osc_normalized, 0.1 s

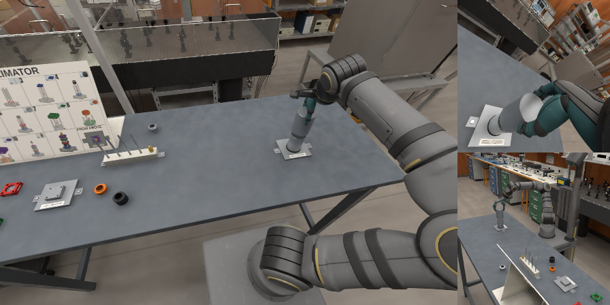R 401 -202 163, 0 0 -100, 87 -50 0, 52, tips 11 8 104, 19 73 108, 4 72 105. Base. Camera 13 140 541, 61 -15 -78, -23 -97 0

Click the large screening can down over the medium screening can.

[0.000, 0.000, 0.000, 0.000, 0.000, 0.000, 0.09, 0.000, 0.000, 0.000, 0.000, 0.000, 0.000, 0.000, 0.000, 0.000, 0.000, 0.000, 0.000]
